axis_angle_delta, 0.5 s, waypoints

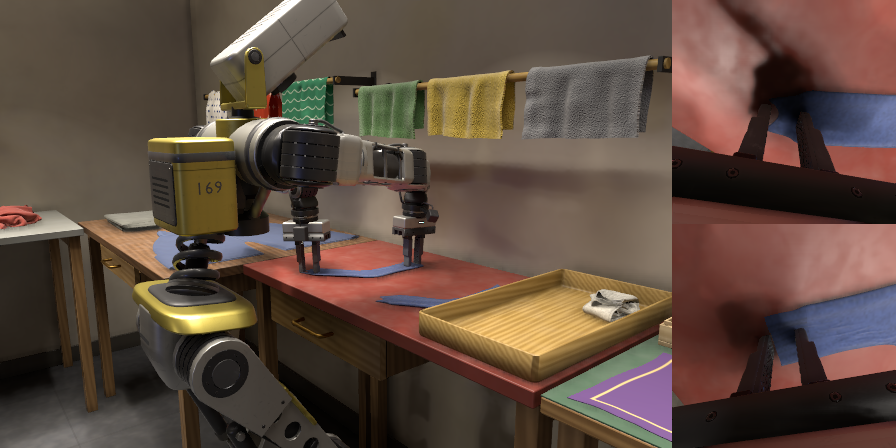R 530 57 774, -5 0 -100, -100 -2 5, 24. L 282 169 774, 3 -4 -100, 57 -82 5, 28. Base. Camera -410 -961 1130, 56 81 -18, 82 -57 -2

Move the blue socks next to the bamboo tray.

right position: -0.5 0.0 -0.1; rotation: -0.01 0.01 -1.00 0.3; gripper: 1.4
left position: 0.3 -0.5 -0.1; gripper: 1.7
base: 0.0 0.0 0.0
